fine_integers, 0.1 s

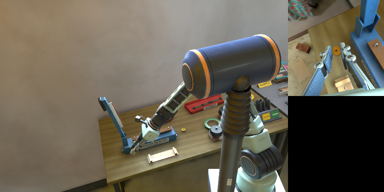R 246 518 94, -12 64 -76, 98 18 0, 21. Base. Camera -523 267 965, 81 16 -57, 11 -99 -13
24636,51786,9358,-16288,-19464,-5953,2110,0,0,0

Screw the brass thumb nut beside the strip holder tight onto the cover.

27328,51709,12558,-13687,-21067,-4830,1259,5,-5,0
